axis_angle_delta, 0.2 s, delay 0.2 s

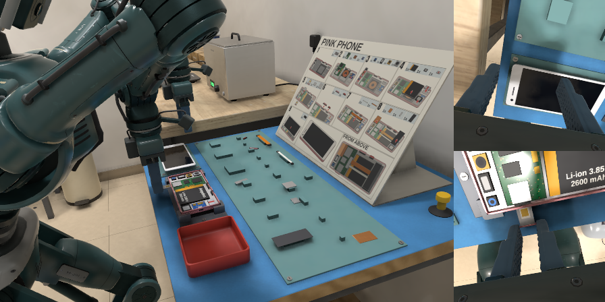R 254 -61 26, 1 0 -100, 1 -100 0, 18. L 370 163 74, 0 0 -100, -1 -100 0, 66. Base. Camera 222 -735 376, 26 88 -40, 95 -31 -9

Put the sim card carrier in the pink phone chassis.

right position: 0.4 0.0 0.0; gripper: 0.8
left position: 0.0 0.0 0.0
base: 0.0 0.0 0.0
